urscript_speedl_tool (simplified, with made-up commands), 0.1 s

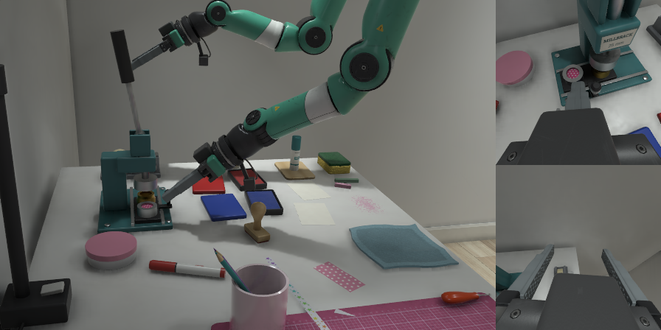R -271 209 1225, -84 54 -4, -4 0 100, 80. L -145 430 934, -77 64 -2, -3 0 100, 0. Base. Camera 491, 2 35 93, 100 -5 0

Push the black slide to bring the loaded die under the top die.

right: speedl(in_tool([0.000, 0.000, 0.000, 0.00, 0.00, 0.00]), a=5)
right: rq_move(0)
left: speedl(in_tool([0.013, 0.093, 0.012, 0.00, 0.00, 0.00]), a=5)
left: rq_move(255)
set_base([0.000, 0.000, 0.00])
